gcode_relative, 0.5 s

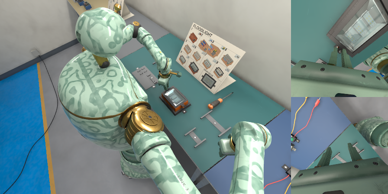R 307 -428 190, 0 0 -100, -84 54 0, 52. L 361 89 70, 1 0 -100, -87 -50 -1, 14. Base. Camera 36 -443 855, 17 57 -81, 84 -51 -18

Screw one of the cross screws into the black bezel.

T2 G91 G1 X-0.5 Y0.3 Z0.6 A-0.3 B0.0 C64.1 S14.1
